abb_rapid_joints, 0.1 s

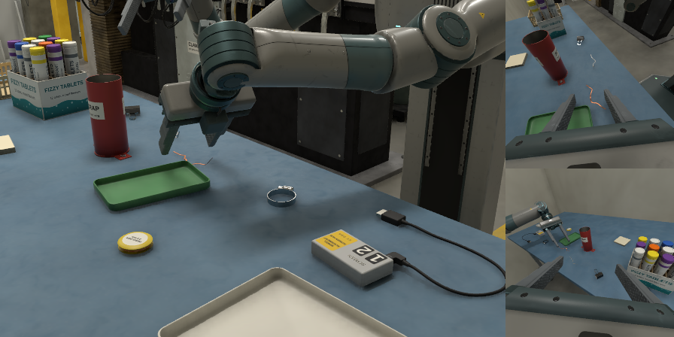R joints 6 50 41 127 -93 87 7, 512 -456 183, 76 45 -47, 37 -89 -25, 128. L joints 76 -6 -45 31 -91 94 -82, 722 -134 44, -30 -66 -69, -91 42 0, 70. Torso joints 617. Camera 1337 536 383, -70 -60 -40, -65 76 -2
T_ROB_R: MoveAbsJ [5.9,49.9,41.2,126.8,-92.8,86.9,7.0], vmax, fine, tool0;
T_ROB_R: g_MoveTo 128.0;
T_ROB_L: MoveAbsJ [75.7,-6.0,-45.0,30.7,-91.2,94.0,-82.4], vmax, fine, tool0;
T_ROB_L: g_MoveTo 69.9;
Set_torso [617.0];

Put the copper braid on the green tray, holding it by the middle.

T_ROB_L: MoveAbsJ [75.3,-6.1,-45.2,31.0,-91.4,93.5,-82.4], vmax, fine, tool0;
